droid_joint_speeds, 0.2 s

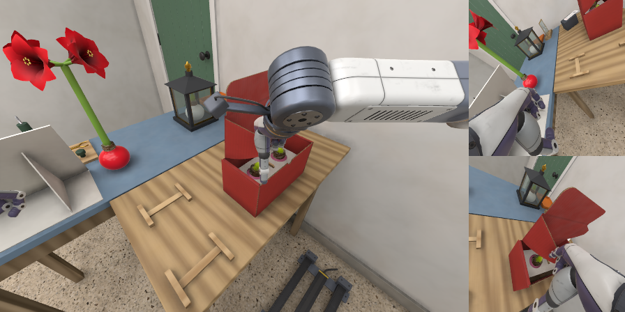R joints 115 37 -87 126 80 -94 93, 446 -87 1022, -1 1 -100, 100 -8 -1, 71, tips 15 -12 123, 15 104 124, 6 44 75, -10 40 66, -21 39 60. L joints -15 58 58 127 88 -101 -4, 344 441 959, 1 0 -100, -94 34 -1, 25, tips 16 -19 107, 17 -75 107, 6 -43 74, -10 -40 66, -21 -39 59. Torso joints 575. Base. Head -4 40. Camera 135 -6 1297, 77 -5 -64, -6 -100 0

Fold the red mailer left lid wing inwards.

[-0.15, 0.04, -0.11, -0.52, -0.23, 0.22, -0.53, 0.24, 0.000, 0.000, 0.000, -0.001, 0.006, 0.000, 0.000, 0.000, 0.000, 0.000, 0.000, 0.000, 0.000, 0.000, 0.000, 0.00, 0.00, -0.01, 0.00, 0.00, 0.00, 0.00, 0.74, 0.000, 0.000, 0.000, 0.000, 0.000, 0.000, 0.000, 0.000, 0.000, 0.000, 0.000, 0.000, 0.000, 0.000, 0.000, 0.000, 0.000, 0.000, 0.00, 0.00, 0.00]
